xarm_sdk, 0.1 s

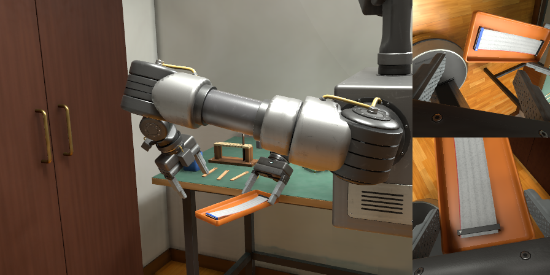R 444 -271 55, 29 64 -72, 91 -41 0, 99. L 542 -43 161, -18 -46 -87, -32 -80 50, 83. Camera -42 1032 556, 44 -87 -22, -90 -44 -4
right.set_servo_cartesian([444.2, -270.5, 54.7, -179.8, -44.3, 65.6])
right.set_gripper_position(769)
left.set_servo_cartesian([541.8, -43.3, 160.7, 150.1, -0.2, -21.8])
left.set_gripper_position(640)

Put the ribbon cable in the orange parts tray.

right.set_servo_cartesian([421.3, -301.6, 55.5, -179.2, -43.3, 60.8])
right.set_gripper_position(693)
left.set_servo_cartesian([542.6, -39.7, 181.9, 149.7, 0.1, -21.9])
left.set_gripper_position(847)
